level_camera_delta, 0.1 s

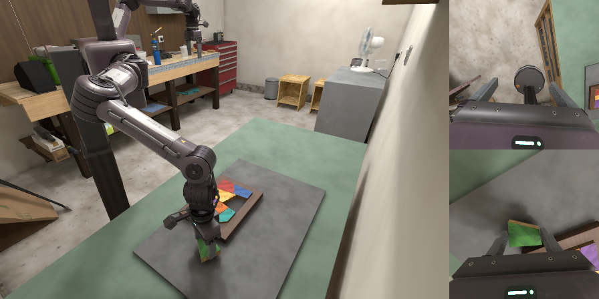R -65 586 417, 0 100 0, -57 0 82, 69. L -170 204 1344, 0 100 0, 55 0 -83, 110. Base. Camera 638, -1 53 85, 100 1 0

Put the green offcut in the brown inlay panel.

R501473504500503500490 L499500501500500500500 B500500500
